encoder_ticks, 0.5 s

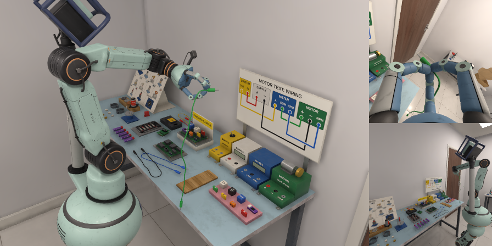R joints -11 -23 124 -79 79 -166, 326 -182 565, 32 -91 -26, -94 -33 0, 2, tips 0 -8 130, 9 3 133, -9 3 133. Torso joints 299. Base. Camera -311 -998 998, 48 73 -48, 83 -56 -2
1919,1784,3459,1154,2943,163,2,0,-8,130,9,3,133,-9,3,133,299,0,0,2048

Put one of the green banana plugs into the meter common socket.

1919,1784,3459,1154,2943,163,0,0,-6,129,1,1,128,-2,1,128,299,0,0,2048
